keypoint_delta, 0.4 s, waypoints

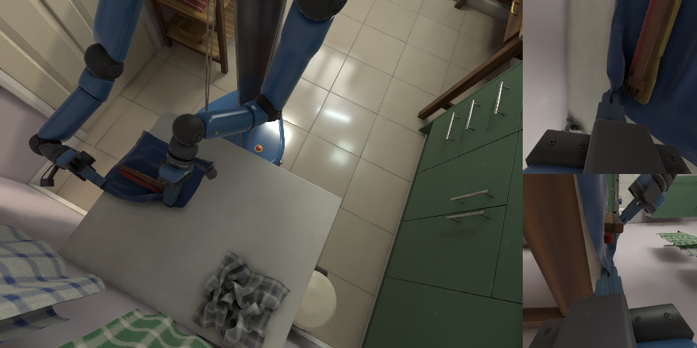R -423 733 188, 84 0 -54, 8 -99 13, 2. L -205 692 134, -32 71 -63, 31 71 63, 3. Base. Camera 1521, 8 95 30, 100 -8 0

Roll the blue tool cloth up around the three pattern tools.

R503485505497494497502507505 L498499501502498495505504501 B500500500
